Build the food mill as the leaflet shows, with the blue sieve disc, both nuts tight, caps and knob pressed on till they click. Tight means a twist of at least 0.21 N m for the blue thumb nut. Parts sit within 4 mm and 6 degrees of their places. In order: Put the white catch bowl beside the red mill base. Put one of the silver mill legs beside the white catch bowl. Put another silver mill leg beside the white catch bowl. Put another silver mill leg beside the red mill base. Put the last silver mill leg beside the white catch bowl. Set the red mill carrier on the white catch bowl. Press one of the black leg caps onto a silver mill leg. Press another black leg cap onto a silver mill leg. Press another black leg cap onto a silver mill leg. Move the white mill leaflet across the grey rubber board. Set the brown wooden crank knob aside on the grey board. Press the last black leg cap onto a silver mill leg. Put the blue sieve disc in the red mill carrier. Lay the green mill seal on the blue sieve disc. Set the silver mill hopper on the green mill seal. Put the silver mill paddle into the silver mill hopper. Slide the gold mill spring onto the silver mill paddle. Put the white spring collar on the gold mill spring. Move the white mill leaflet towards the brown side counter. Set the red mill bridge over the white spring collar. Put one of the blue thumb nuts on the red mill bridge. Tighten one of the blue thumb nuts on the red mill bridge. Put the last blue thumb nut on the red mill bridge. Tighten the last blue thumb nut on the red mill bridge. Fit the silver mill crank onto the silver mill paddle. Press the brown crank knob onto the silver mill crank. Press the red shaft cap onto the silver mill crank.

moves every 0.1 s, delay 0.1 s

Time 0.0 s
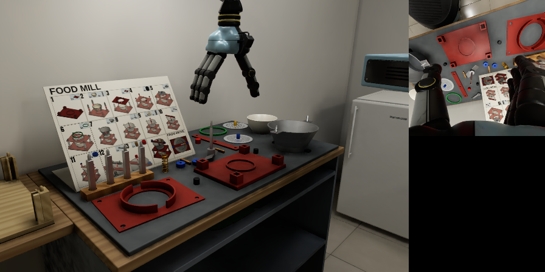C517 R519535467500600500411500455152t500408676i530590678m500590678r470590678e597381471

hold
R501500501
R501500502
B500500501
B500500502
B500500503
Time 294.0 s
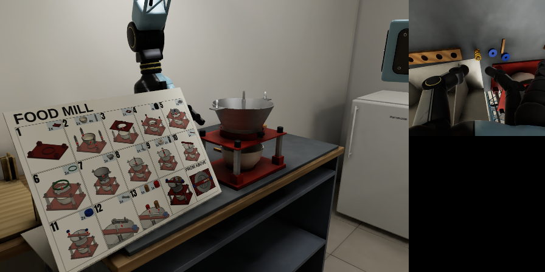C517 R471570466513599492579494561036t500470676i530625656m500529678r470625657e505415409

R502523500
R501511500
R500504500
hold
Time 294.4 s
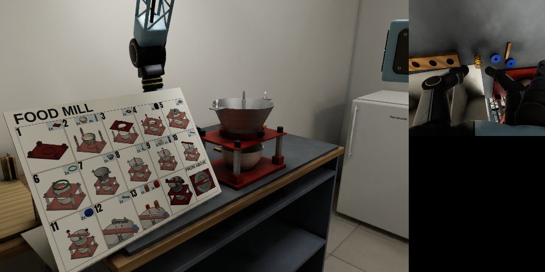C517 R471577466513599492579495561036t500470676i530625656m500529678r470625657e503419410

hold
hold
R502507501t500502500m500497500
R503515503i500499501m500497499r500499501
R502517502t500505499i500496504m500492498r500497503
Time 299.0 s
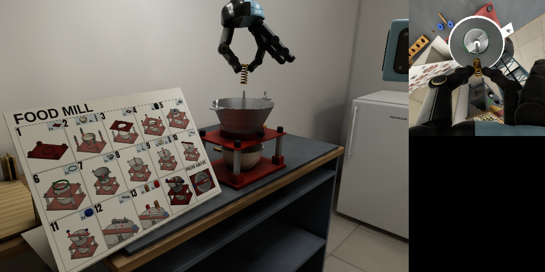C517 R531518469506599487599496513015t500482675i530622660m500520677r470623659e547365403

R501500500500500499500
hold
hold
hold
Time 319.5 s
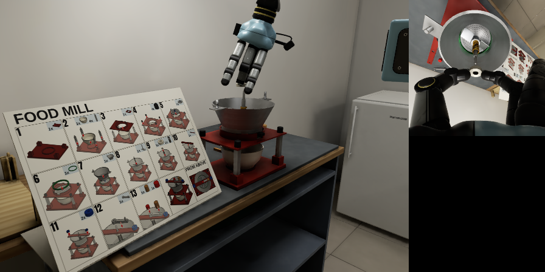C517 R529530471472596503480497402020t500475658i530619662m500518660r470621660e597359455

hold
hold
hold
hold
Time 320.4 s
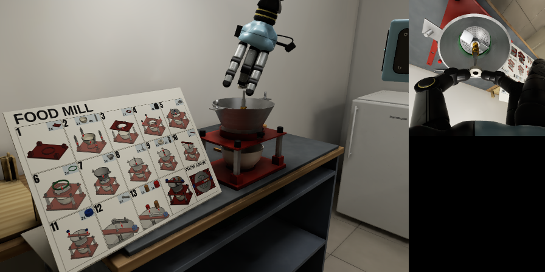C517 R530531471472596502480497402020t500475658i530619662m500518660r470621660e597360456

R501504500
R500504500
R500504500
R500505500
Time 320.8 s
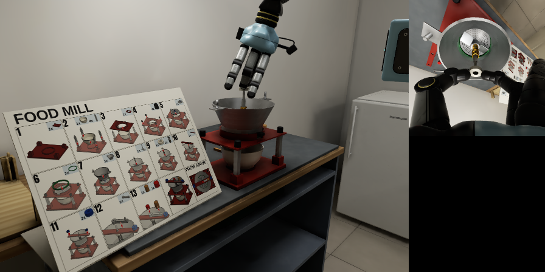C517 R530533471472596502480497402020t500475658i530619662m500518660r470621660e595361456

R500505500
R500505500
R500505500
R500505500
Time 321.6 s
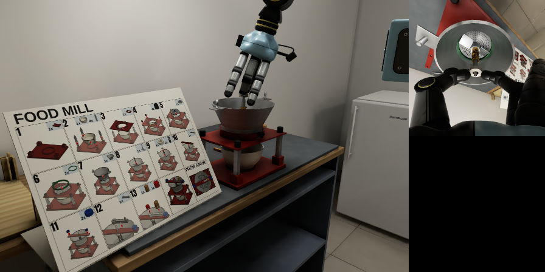C517 R530538471472596502480496402020t500475658i530619662m500518660r470621660e590363459

R501505500
R500505500
R500505500
R500505500
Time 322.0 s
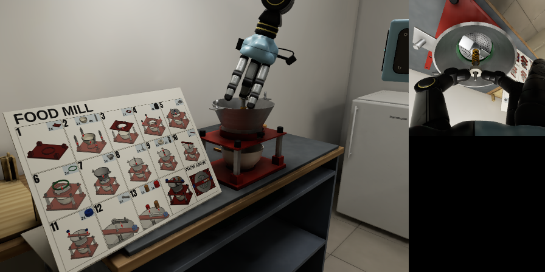C517 R531540471472596502480497402020t500475658i530619662m500518660r470621660e587365459

R500505500
R500506500
R500506500
R500505500
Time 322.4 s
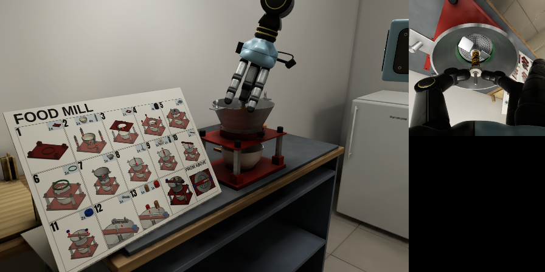C517 R531542471472596502480496402020t500475658i530619662m500518660r470621660e585366460

R500505500
R500505500
R500505499
R500500500i500503497r500503497
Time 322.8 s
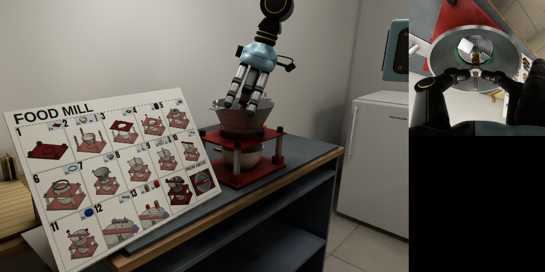C517 R530544471472596502480497402020t500475658i530619662m500519660r470621660e582367461

hold
R500500500t500502499i500504497r500504497
hold
hold
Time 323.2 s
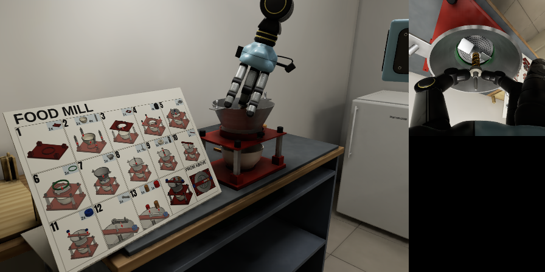C517 R530544471472596502480497402020t500475658i530619662m500519660r470624657e582367461

Ri500499500r500501499
hold
Rt500501500i500500501m500498499
Rt500499500m500500501r500500501
Rm500501500
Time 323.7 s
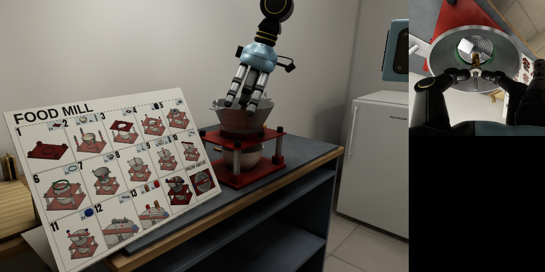C517 R530544471472596502480497402020t500475658i530621660m500519660r470626655e582367461

Ri500501500
Rt500498500m500502500
Rt500497500m500504500
Rt500494500i500501499m500507500
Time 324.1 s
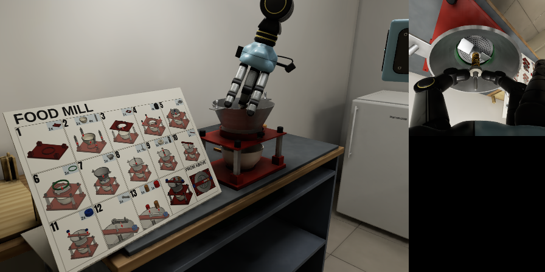C517 R530544471472596502480497402023t500474658i530622659m500520660r470625657e582367461

Rt500494500i500502498m500509500
Rt500496500
hold
Ri500501499
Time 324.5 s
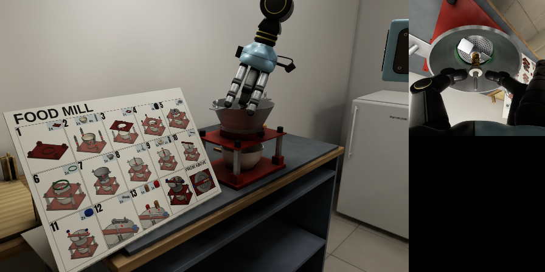C517 R530544471472596502480497402037t500468658i530624658m500529660r470625657e582367461

hold
R500494500
R500484500
R501476499
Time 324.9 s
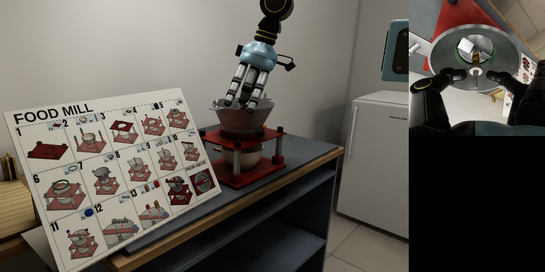C517 R530543471472596502480497402038t500468658i530624657m500529660r470625657e583367461

R501472500t500501500
R500475500
R499480500
R499487501
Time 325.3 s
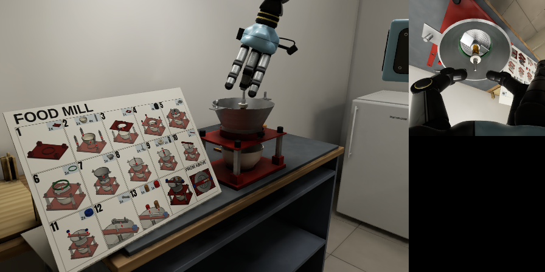C517 R531531471472596503480497402038t500468658i530624657m500529660r470625657e597359455

hold
hold
hold
hold
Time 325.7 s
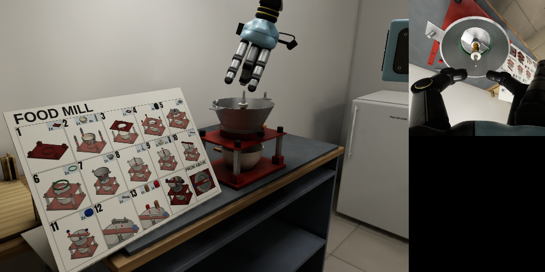C517 R530529471472596502480497402038t500469658i530624657m500529660r470625657e599359455

Rt500499501m500501501r500499500
Rt500492509i500495504m500509508r500495504
Rt500475518i500484512m500528518r500488509
Rt500454519i500473518m500542518r500481513
Rt500448510i500472517m500545510r500476513
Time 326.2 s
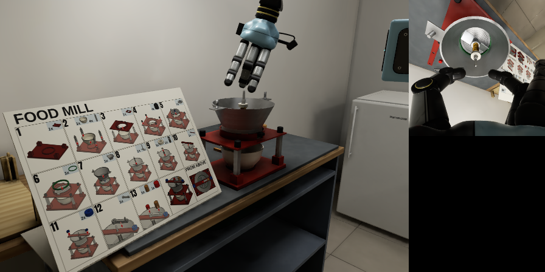C517 R531529471472596502480497402056t500460666i530619661m500540669r470615665e599359455

hold
Rt500480497m500514499
Rt500493498m500509498r500498500
Ri500498500
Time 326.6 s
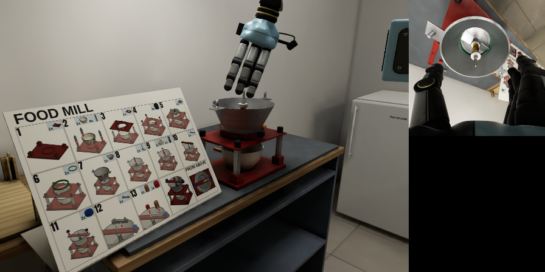C517 R531529471472596502480497402152t500409677i530592678m500585679r470591678e599359455

R499498499500501500500t500501499i500497500m500500499r500497500
R495489496500504499500t500505500i500494500m500493500r500494500
R490482492501508499500t500508500i500492500m500490500r500491500
R486485490501510498500t500509500i500490500m500490500r500490500
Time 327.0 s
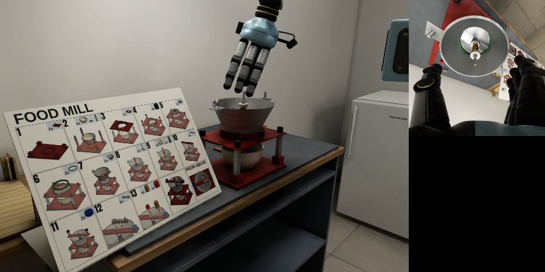C517 R530528470472596503478497403152t500410676i530588678m500586678r470587678e599358453

R484492489500510498500t500510500i500490500m500490500r500490500
R484495491500511498500t500509500i500490500m500489500r500490500e480495479
R485494490500511498500t500507499i500489499m500489499r500490499e482496479
R485494489500511498500t500506499i500490499m500489499r500490499e483497480
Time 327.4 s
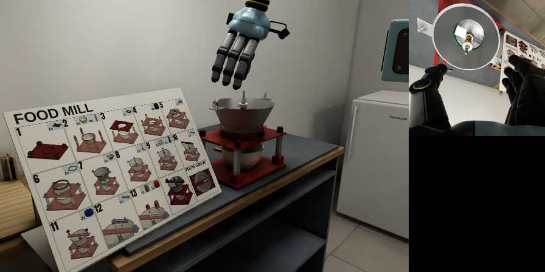C517 R523523466476597509460498408124t500423677i530573679m500570678r470573679e590354439

R483495489500512498500t500506500i500490500m500489500r500489500e482498481
R482497489500513498500t500508499i500490500m500489500r500489500e481499483
R483498488500513498500t500509499i500489500m500489500r500489500e482500486
R483498488500512498500t500510500i500488500m500489500r500489500e483501489
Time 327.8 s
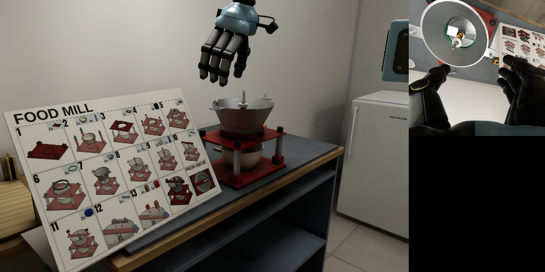C517 R517521461480597512446499416107t500429676i530562678m500559678r470562678e584353433

R480498487500514497500t500510500i500488500m500489500r500489500e483503492
R474499483500519497500t500510500i500488500m500488500r500488500e480506496
R468498480499523497500t500510500i500488500m500488500r500488500e477508498
R464497477498526496500t500510500i500488500m500488500r500488500e471510496
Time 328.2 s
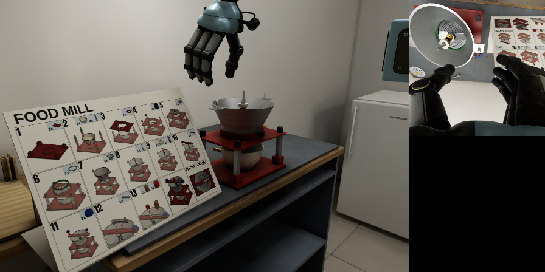C517 R506520454489598516425502434079t500441676i530546678m500544678r470546678e574355429

R461497475498528495500t500510500i500488500m500495500r500488500e467513494
R459498474498529496500t500511500i500495500m500495500r500495500
R458498474497530497500t500512500i500495500m500497500r500495500
R459497475496530497500t500512500r500498500
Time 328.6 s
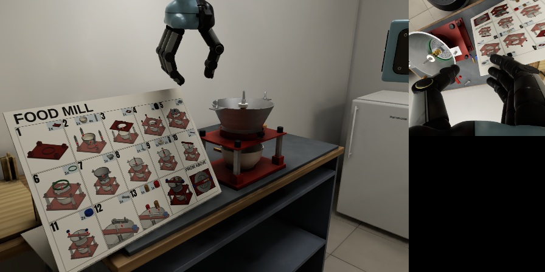C517 R490519443502599515404506471060t500452676i530535678m500535678r470535678e559362426

R460497475496530497500t500503500i500499500m500500501r500499500
R460498475495529498500t500503500i500497500m500497500r500497500
R459498475495529498500t500502500i500499500m500499500r500499500
R460498476495529499500t500505500
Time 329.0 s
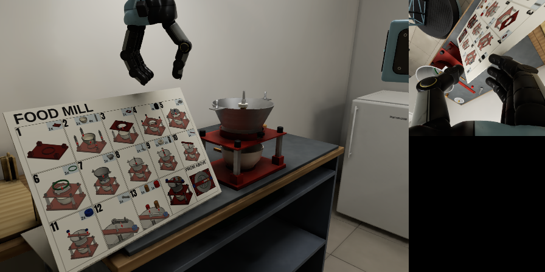C517 R473518431512599506402511516051t500459676i530533678m500533678r470533678e546370424

R460499476495529499500t500505500i500501500
R464500477495527500500t500504499i500499500m500498500r500498500
R468503480496524501500t500502500i500501500m500501500r500501500
R478508486497517501500r500501500
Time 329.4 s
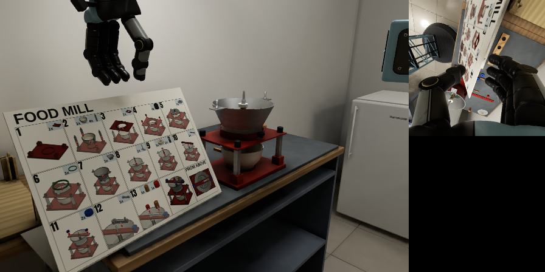C517 R458517421514599495415515550046t500463676i530532678m500532678r470532678e538376423

R487511491498510501500t500501500m500501500
R495509497499505501500
R499504499
R500501500
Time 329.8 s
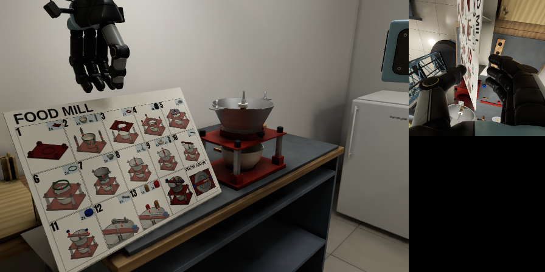C517 R451521417512599490426516565045t500464676i530533678m500533678r470533678e532380422

hold
hold
hold
hold
R501507500
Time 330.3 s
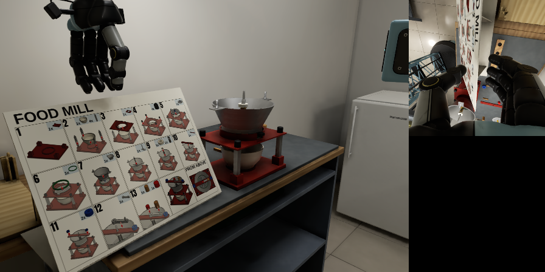C517 R451521417512599490425516565045t500464676i530533678m500533678r470533678e533380422

R502514499
R502518498
R502518498
R503518498
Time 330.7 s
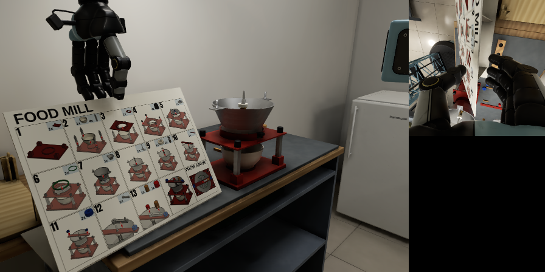C517 R452528416512599490425516565045t500465676i530533678m500533678r470533678e530383422

R504518497
R504516497
R504514497
R502509498
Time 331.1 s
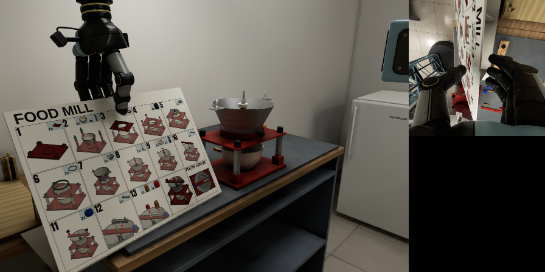C517 R453535415512599490425516565045t500465676i530533678m500533678r470533678e527386422

hold
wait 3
Rt500501500i500498500m500498500r500498500
Rt500505500i500495500m500495500r500495500
Rm500495500
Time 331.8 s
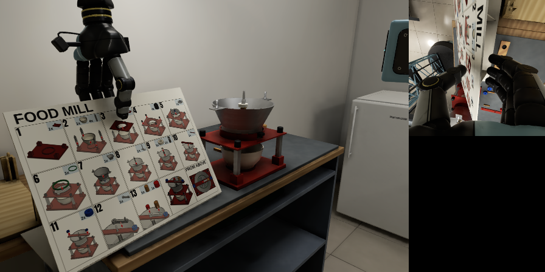C517 R453536414512599490425516565045t500465676i530533678m500533678r470533678e527386422

Rt500505500i500495500m500495500r500495500
Rt500505500i500495500m500495500r500495500
Rt500505500i500495500m500495500r500495500
Rt500504500i500495500m500495500r500495500
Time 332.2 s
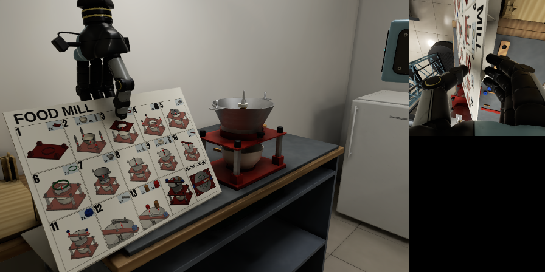C517 R453536414512599490425516565032t500471676i530526678m500526678r470526678e527386422

Rt500504500i500495500m500495500r500495500
Rt500504500i500495500m500495500r500495500
Rt500504500i500495500m500495500r500495500
Rt500504500i500495500m500495500r500495500
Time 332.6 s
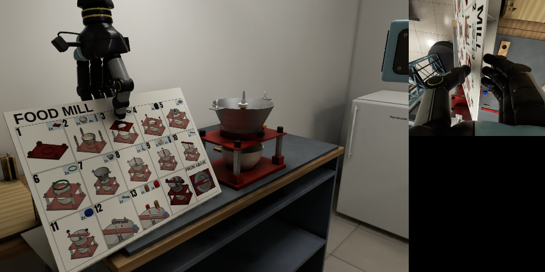C517 R453536414512599490425516565023t500475676i530521678m500521678r470521678e527386422

Rt500504500i500495500m500495500r500495500
Rt500504500i500495500m500495500r500495500
Rt500504500i500495500m500495500r500495500
Rt500501500i500495500m500495500r500495500
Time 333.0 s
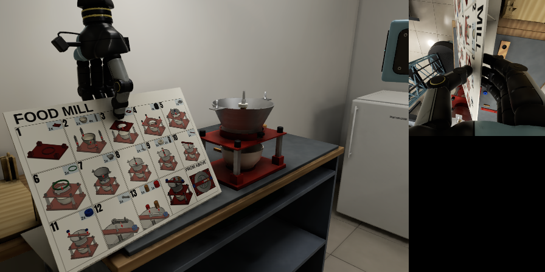C517 R453536414512599490425516565012t500479676i530515678m500514678r470515678e527386422

Rt500499500i500495500m500495500r500495500
Ri500495500m500495500r500495500
Rt500501500i500500499m500499500r500500499
Rt500506498i500499499m500499499r500499499
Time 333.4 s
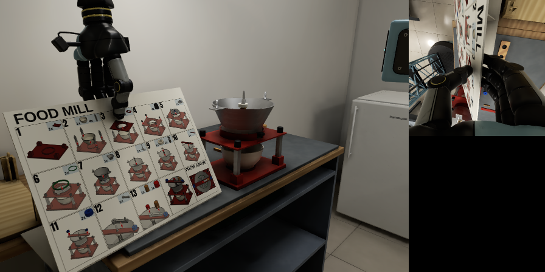C517 R453536414512599490425516565007t500479676i530510678m500510678r470510678e527386422

Rt500510497i500498498m500498498r500498498
Rt500512495i500496498m500496497r500496498
hold
Rt500508497i500496499m500496499r500496499
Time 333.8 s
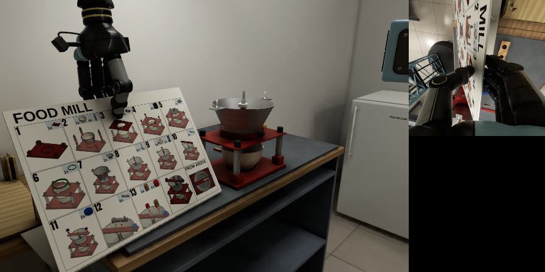C517 R453536414512599490425516565000t500484674i530508676m500508677r470508677e527386422

hold
hold
hold
R508494494t500510496i500495498m500494497r500494498
R516489487t500517492i500491496m500490495r500490496e512486497
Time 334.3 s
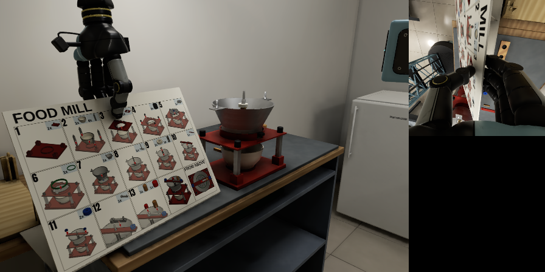C517 R453536414512599490425516565000t500485674i530508677m500508677r470508677e527386422

R520487483t500519491i500489495m500489495r500489495
R519487483t500519491
R517485484t500519491
R515481487
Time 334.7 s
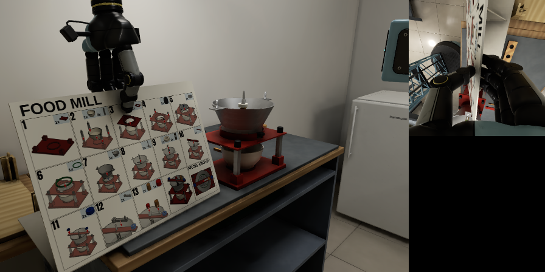C517 R463530407512599490425515565000t500486674i530507676m500507676r470506676e534378419

R509476493
R503472498
R499470500
R499469500
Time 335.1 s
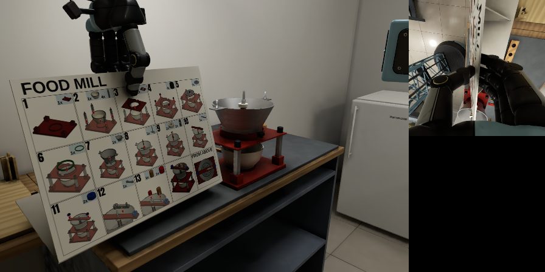C517 R465519405511599490425515565000t500486674i530507676m500506676r470506676e541371416

R499465501
R497461503499501500500
R491462510
R483469519500501499500
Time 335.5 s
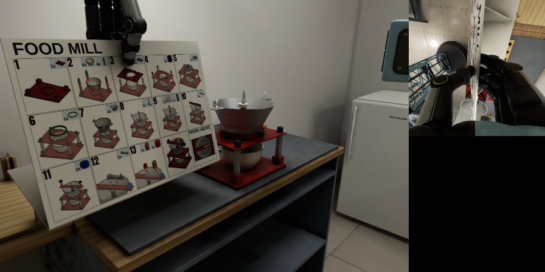C517 R464505406511599489426515565000t500486674i530507676m500506676r470506676e547367416

R475481528500501499500
R470493532500502499500
R469499534
R469500534500501500500
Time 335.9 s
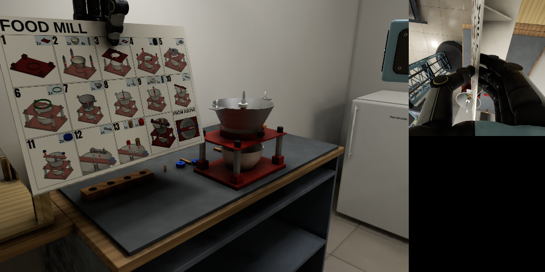C517 R451498419512599489427516567000t500486674i530507676m500506676r470506676e542371421

R470499533500501501500
R470499533
R470499533500502500500
R469500533
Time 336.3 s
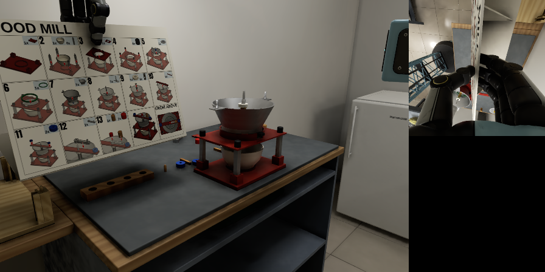C517 R439498432512599489428516568000t500486674i530506676m500506676r470506676e535379425

R469500533
R470500533501501501500
R472500534
R476500536
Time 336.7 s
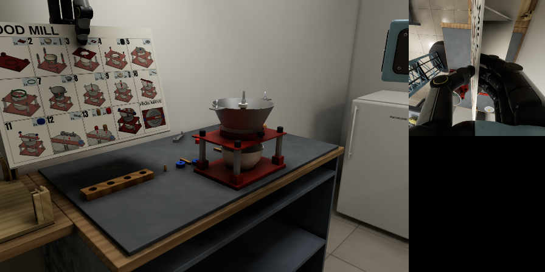C517 R423498448512599489430516569000t500486674i530507676m500506676r470506676e523395432

R489502540500501500500
R503503542
R518503540e511498521
R527503536e518489520
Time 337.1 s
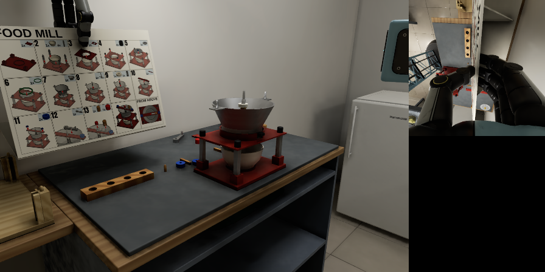C517 R423500465512599488430517570000t500486674i530506676m500506676r470506676e522401441

R530506533
R529510530
R524520525
R519530520
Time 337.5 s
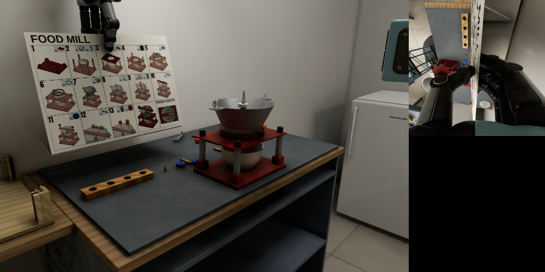C517 R435505478511599488430516570000t500486674i530507676m500506676r470506676e528397448

R510538511
R504540504
R501533500
R500523500
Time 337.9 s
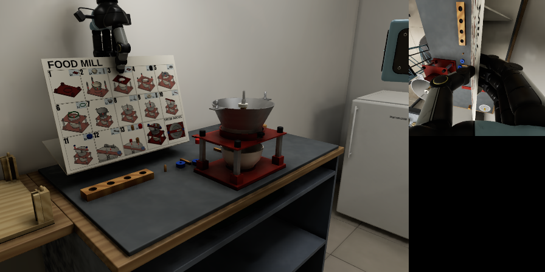C517 R437522481512599488430517570000t500486674i530506676m500506676r470506676e526403451

R500511500
R501503500
hold
R501499500
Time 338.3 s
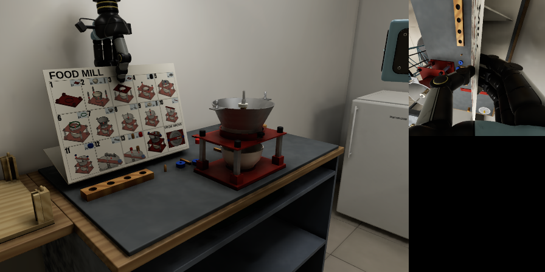C517 R437525481511599488430516570000t500486674i530507676m500506676r470506676e525404451

hold
hold
hold
R500499500
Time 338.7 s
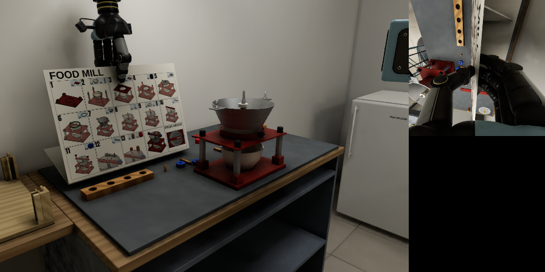C517 R437525481511599489430516570000t500486674i530506676m500506676r470506676e525404451

R500501500
R500503500
R500504500
R500503500
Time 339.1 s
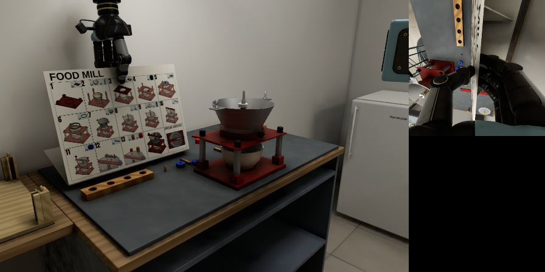C517 R437527481511599488430516570000t500486674i530506676m500506676r470506676e525405452

R500503500
R500503500
R500504500
R500503500
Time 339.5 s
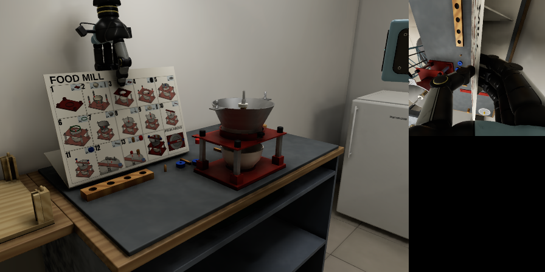C517 R437529481511599488430516570000t500486674i530506676m500506676r470506676e524406452

R501503500
R501503500
R501504500
R500504500
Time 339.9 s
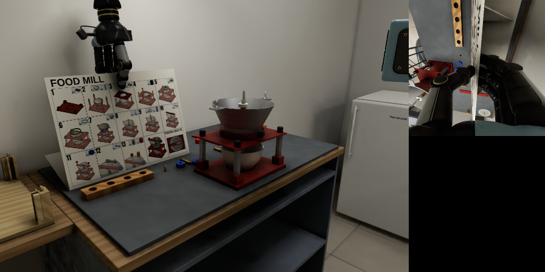C517 R437530481511599489430516570000t500486674i530506676m500506676r470506676e524407452

R500499500
R501498499
hold
hold
